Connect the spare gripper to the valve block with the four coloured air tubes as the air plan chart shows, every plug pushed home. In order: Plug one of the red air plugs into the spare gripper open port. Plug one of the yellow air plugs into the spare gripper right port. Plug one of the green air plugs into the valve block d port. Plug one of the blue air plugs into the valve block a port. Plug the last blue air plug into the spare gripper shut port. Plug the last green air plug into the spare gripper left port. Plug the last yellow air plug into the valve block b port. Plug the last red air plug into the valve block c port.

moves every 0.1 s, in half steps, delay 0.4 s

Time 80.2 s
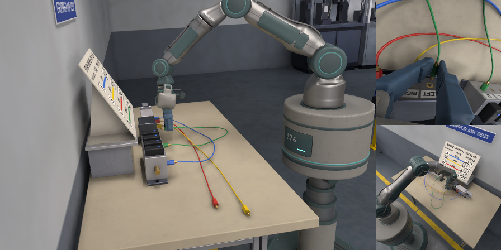C520 R472632590504598480518479404012e543508594

hold
R494498499502500499500
R486498498
R483498498
R488496497500500500500
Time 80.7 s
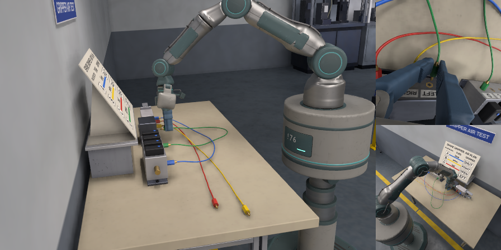C520 R472632590504598479518479404012e543508594

R490496497
R492498496
R490498497
R490496497
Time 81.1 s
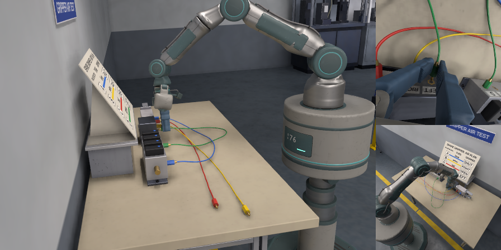C520 R469632590505598480518479404012e541510594

R486498498
R482498496
R482498496
R482498496
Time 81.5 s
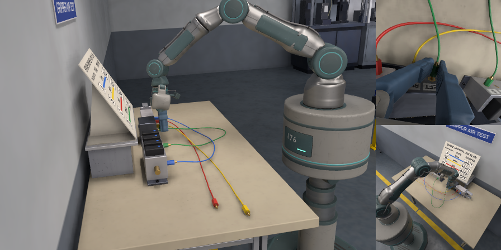C520 R467632589505598480518479404012e540512594

R485498497
R489498499
R494498499
R500498500
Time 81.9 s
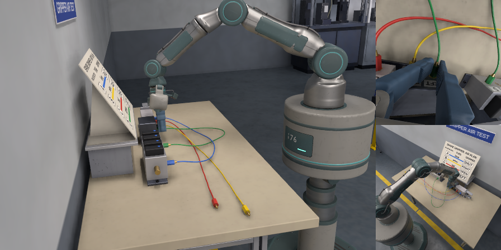C520 R465632589506598480518479404012e539515593

R504498502
R507498502
hold
hold
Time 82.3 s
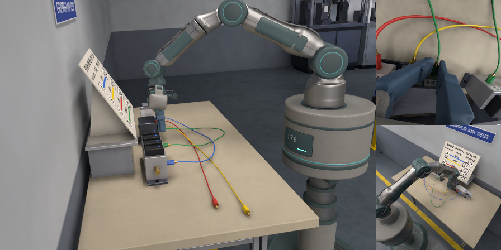C520 R465632589505598480518479404012e539515593

R506496501500500500510
R506496501500500500508
hold
hold
R504498502
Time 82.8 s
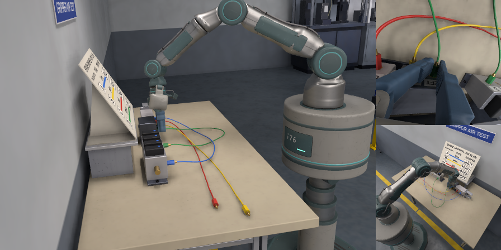C520 R465632589504598480518479404012e540513593

hold
hold
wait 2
R504494502
R506488501
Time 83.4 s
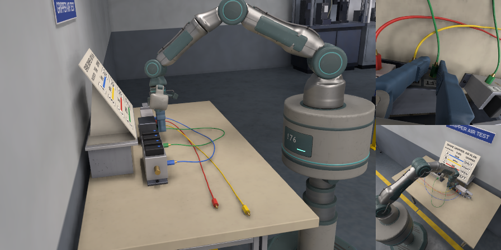C520 R465632589505598480518479404020e540513593

R510476503
R517468502500498500500
R529468498500492500500
R541474488500484500510
R555482470500478500500
R565488453500474500500
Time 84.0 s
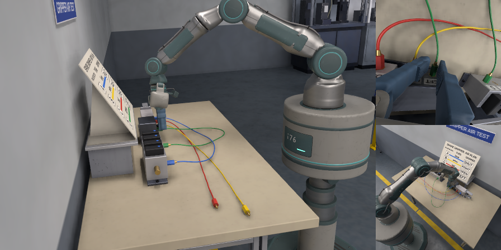C520 R467628589505598480518479404020e542510594

R567494430500470500500
R565496414502470499500
R559498404500470497500
R553496401499470498500
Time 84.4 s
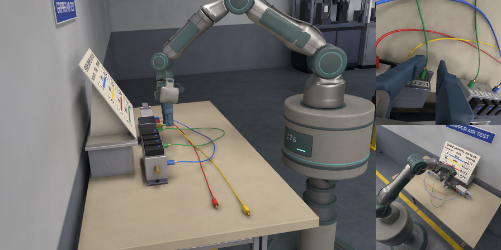C520 R475625585507598480530479407030e545504592

R547496401499470498500
R544496400500470500500
R546498399500470500500
R546498399497472500500
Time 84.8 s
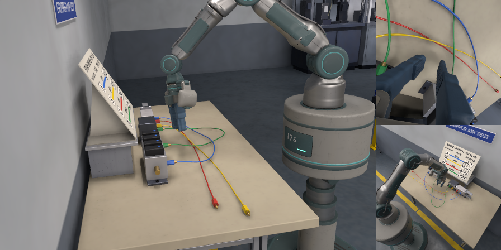C520 R489624564512598483552479417030e551496579

R544498400497472500500
R543496401499472498500
R544496400500470500500
R544498400498470501500
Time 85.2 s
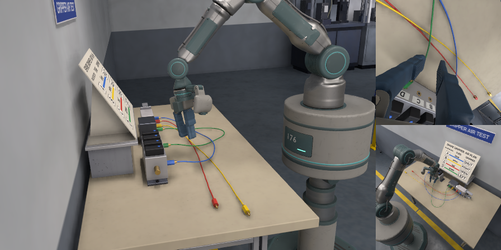C520 R498624543515598486569480430030e555494567

R546498399497470500500
R544498400499472498500
R544498400499472498500
R543496401497470500500
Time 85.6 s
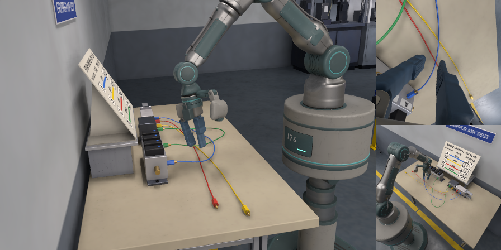C520 R505624525517598490581480445030e557494558

R544496403498470501500
R544498403500470500500
R544502403499472498500
R544504403499472498500
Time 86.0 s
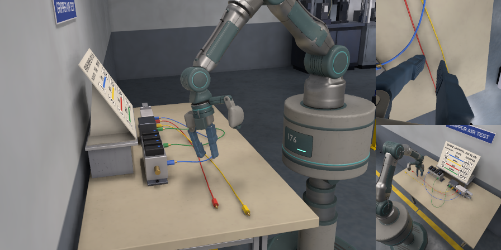C520 R515624501520598494592479466030e562497542

R542510407497472500500
R538514412497470500500
R533518424498470501500
R526518439498472501500
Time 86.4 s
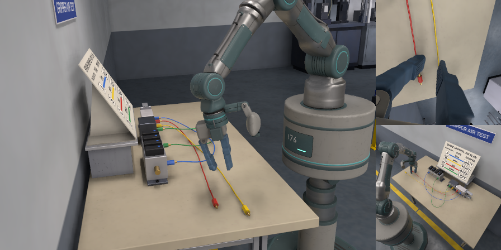C520 R524625480521598498597479486030e567502530

R519514460499476498500
R512508476499480498500
R506504488497486500500
R504500495498494501500
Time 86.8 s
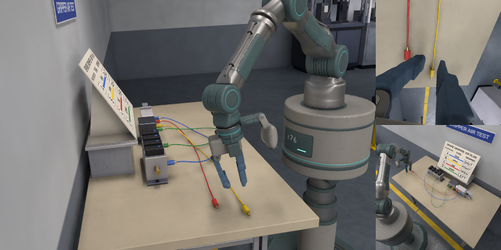C520 R531629463521598503598479508030e570510519

R501498502
hold
hold
hold
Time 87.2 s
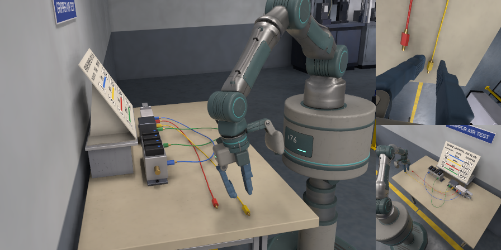C520 R532631459521598504596479518030e570513516

hold
hold
hold
R499498506
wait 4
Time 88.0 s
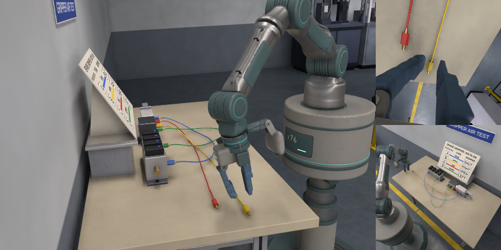C520 R532631459520598504596479518030e570513516

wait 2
R502516493500502500490
R505536484
R505544484498502501500
R503538490
R502528499
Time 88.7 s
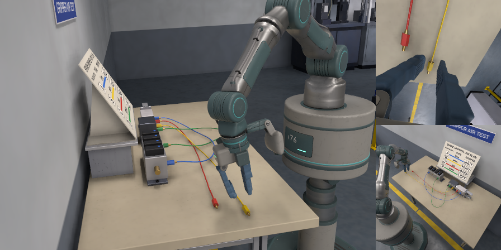C520 R532632459520598504596479517030e570514516

R501520502
R501508502
hold
R500498503499500498480
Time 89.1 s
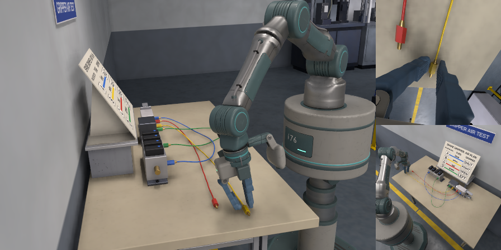C520 R533640456520598504596480517020e569519513

hold
hold
hold
hold
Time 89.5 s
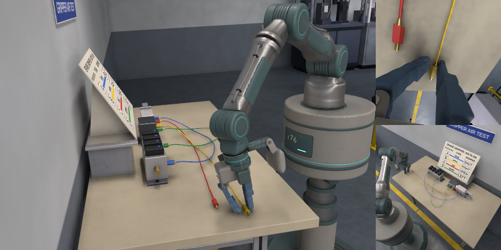C520 R533642456520598504596480517020e569521512

hold
R502494503
R501486504500504500500
R498466507500514500500
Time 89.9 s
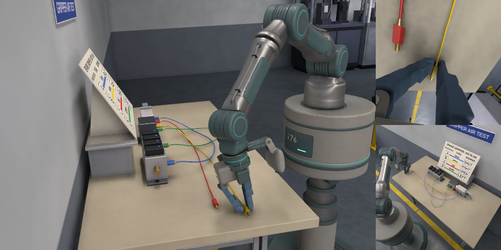C520 R533642456521598503596479517012e568521512

R495450514500524500500
R486440528500530500500
R479440544500534500500
R467452558500538500500
R463468569500538500500
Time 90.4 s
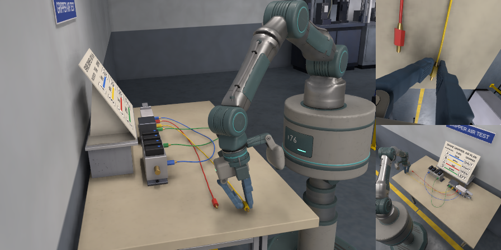C520 R532637457521598501598479507012e569516515

R459482575500538500500
R460490576500538500500
R460496576500538500500
R459498577500538500500
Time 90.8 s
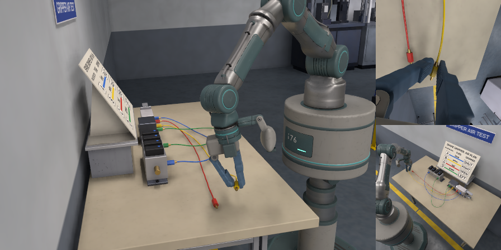C520 R526627468520598496596479481012e567506524

R459498577500538500500
R459498577502538499500
R457496576501538502500
R459498577501538502500
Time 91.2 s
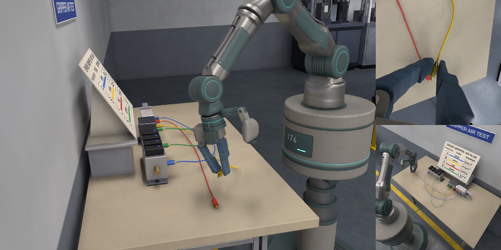C520 R517626484518598490587479455012e563501535

R459498577501538502500
R457498576500538500500
R458502573500538500500
R459506567501538502500
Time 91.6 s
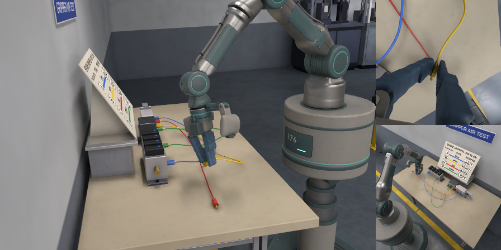C520 R508627500515598485571479433012e560498545

R457512556501538502500
R455516543501536502500
R454514528500536500500
R455510517501534502500
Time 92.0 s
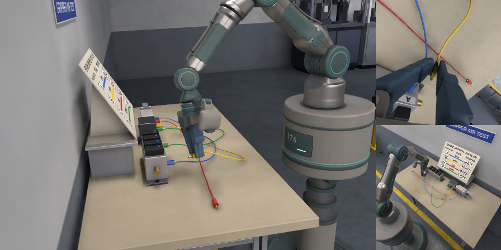C520 R500627514511598482552478417012e557497552

R464506505501526502500
R474502500501516502500
R486500498500508500500
R494498499
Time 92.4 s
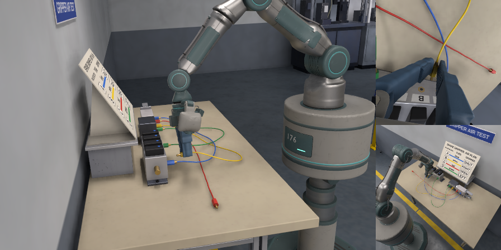C520 R489631522506598480525479406012e551501558

R499496498
hold
hold
hold
